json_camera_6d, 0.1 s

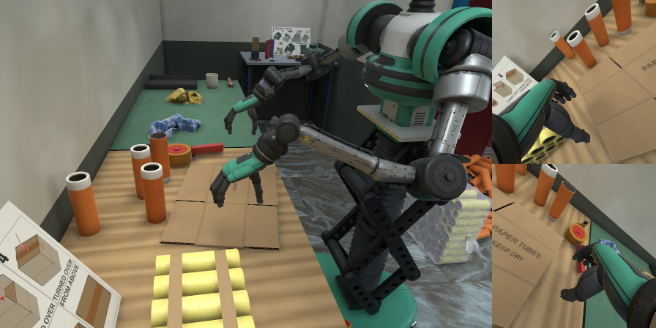R -14 -122 1209, -3 88 47, -100 -4 1, 72, tips 15 6 125, 21 91 126, 4 94 125, -12 92 122, -28 94 108. L -21 83 809, -4 88 47, 100 5 -1, 78, tips 15 8 124, 21 -85 125, 4 -86 125, -12 -86 122, -27 -85 110. Base. Camera 599, 4 -88 -47
{"right": {"position": [-0.014, -0.122, 1.209], "rotation": [-0.027, 0.465, -0.885, -0.999, -0.043, 0.008], "gripper": 0.072, "thumb": [0.015, 0.006, 0.125], "index": [0.021, 0.091, 0.126], "middle": [0.004, 0.094, 0.125], "ring": [-0.012, 0.092, 0.122], "little": [-0.028, 0.094, 0.108]}, "left": {"position": [-0.021, 0.083, 0.809], "rotation": [0.029, -0.470, 0.882, 0.999, 0.046, -0.008], "gripper": 0.078, "thumb": [0.015, 0.008, 0.124], "index": [0.021, -0.085, 0.125], "middle": [0.004, -0.086, 0.125], "ring": [-0.012, -0.086, 0.122], "little": [-0.027, -0.085, 0.110]}, "base": [0.000, 0.000, 0.000]}

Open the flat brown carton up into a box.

{"right": {"position": [-0.023, -0.087, 1.204], "rotation": [-0.045, 0.465, -0.884, -0.998, -0.058, 0.020], "gripper": 0.073, "thumb": [0.015, 0.002, 0.124], "index": [0.021, 0.091, 0.125], "middle": [0.004, 0.091, 0.125], "ring": [-0.012, 0.091, 0.122], "little": [-0.028, 0.093, 0.108]}, "left": {"position": [-0.032, 0.123, 0.800], "rotation": [0.042, -0.468, 0.883, 0.998, 0.051, -0.021], "gripper": 0.074, "thumb": [0.015, 0.008, 0.124], "index": [0.021, -0.080, 0.125], "middle": [0.004, -0.081, 0.125], "ring": [-0.012, -0.081, 0.122], "little": [-0.028, -0.082, 0.110]}, "base": [0.000, 0.000, 0.000]}
